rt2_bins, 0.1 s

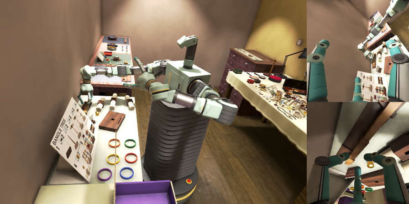R 618 -376 78, 9 27 -96, -94 34 0, 39, tips 0 -31 145, 22 12 144, -22 12 144. L 445 120 498, 1 -100 -7, -92 2 -40, 142, tips 0 82 147, 71 -41 147, -71 -41 147. Base. Camera 852 984 890, -45 -74 -49, -88 46 11

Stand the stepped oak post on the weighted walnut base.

0 128 128 128 128 128 128 155 128 128 128 128 128 128 128 128 128 128 128 128 128 128 128 0 128 128 128 128 128 128 128 128 128 128 128 128
